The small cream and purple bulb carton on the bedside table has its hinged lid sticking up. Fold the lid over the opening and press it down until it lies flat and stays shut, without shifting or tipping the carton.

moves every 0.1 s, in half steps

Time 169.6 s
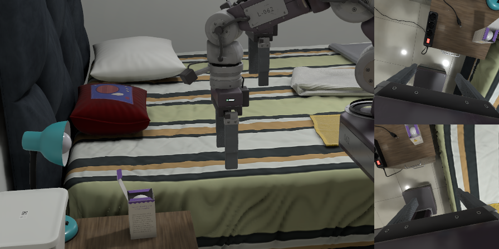C519 R541597618500600500491500600110e599515596 L516617538500600500491500600110e573533516

R502498498500500500460 L502498498
R486504494500500502460
R464514487500500506460
R439524480500498512460
R419530475498498516460
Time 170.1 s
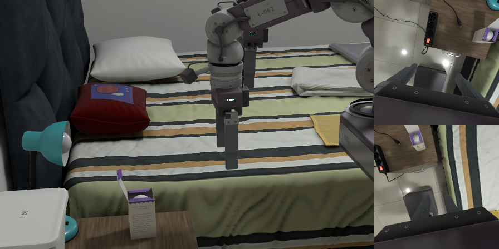C519 R531601615495600499490500600025e595516597 L516617538500600500491500600110e573533516

R409534473497500518465
R407538471497500518500
R407538471497498518500
R407536473499498520500
R407536473499498520500
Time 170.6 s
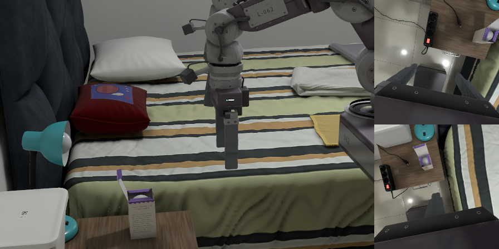C519 R506612608480598498489500599000e580521598 L516617538500600500491500600110e573532516

R407538471497498520500
R407540471497498520500
R407538471497500520500
R409538473497500520500
R409538473497498520500
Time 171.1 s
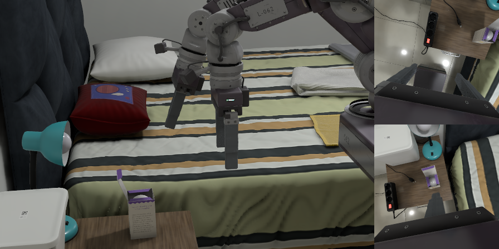C519 R482623601466594495488501599000e564531597 L516617538500600500491500600110e573532516

R409540473497498520500
R407540473499498520500
R409540473499500520500
R409540473497500518500
R421536476498498516500
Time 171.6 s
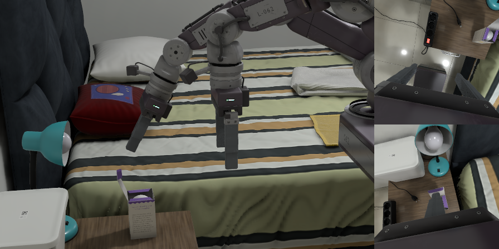C519 R457635594452588493487500599000e549547595 L516617538500600500491500600110e573532516

R441528482500498514500
R464514489500500510500
R486502494500500506500
R498498498
hold
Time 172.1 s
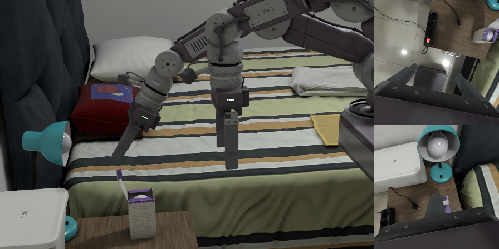C519 R451638592448585493486500599000e545554594 L516617538500600500491500600110e574532516

hold
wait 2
R502494498
hold
hold
R500500500
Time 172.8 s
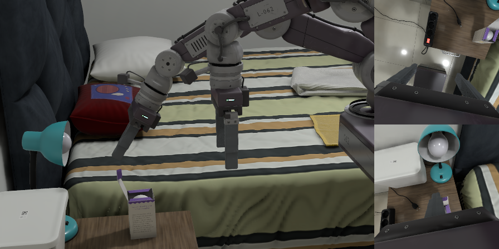C519 R451638592448585493486500599000e545554594 L516617538500600500491500600110e573532516

R490512498
R478524497
R470530497500498500500
R470532497
R484538498
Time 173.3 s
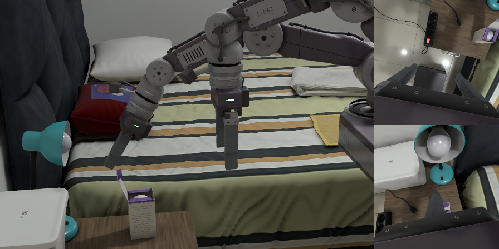C519 R445644591448585492486500599000e541566594 L515617538500600500491500600110e573532516

R500540498
R520524503500500500500
R538506505500500496500
R548496505500500490500
R552498506502500486500
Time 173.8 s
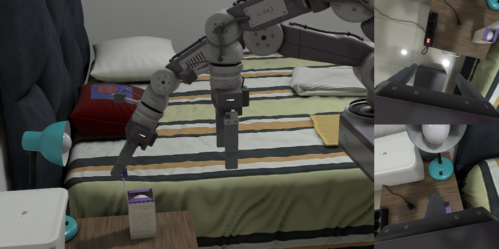C519 R450650592451587492486500599000e541563595 L516617538500600500491500600110e573532516

R552506508502500486500
R550514506502500486500
R542520505502500484500
R534524505502500484500
R528528503502500484500
